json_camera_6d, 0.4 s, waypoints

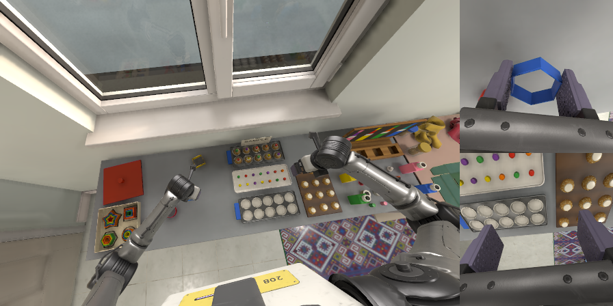R 301 61 623, 0 36 93, 98 -19 7, 94. L -181 188 756, 0 36 93, 93 35 -14, 55. Head -12 69. Camera 839, 0 -36 -93
{"right": {"position": [0.301, 0.061, 0.623], "rotation": [-0.201, -0.913, 0.355, 0.980, -0.187, 0.073], "gripper": 0.094}, "left": {"position": [-0.181, 0.188, 0.756], "rotation": [0.374, -0.866, 0.332, 0.928, 0.348, -0.137], "gripper": 0.055}, "head": [-0.202, 1.200]}

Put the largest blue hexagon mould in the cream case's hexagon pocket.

{"right": {"position": [0.301, 0.061, 0.623], "rotation": [-0.200, -0.913, 0.355, 0.980, -0.186, 0.071], "gripper": 0.094}, "left": {"position": [-0.314, 0.253, 0.728], "rotation": [0.358, -0.870, 0.340, 0.934, 0.332, -0.135], "gripper": 0.054}, "head": [-0.204, 1.200]}
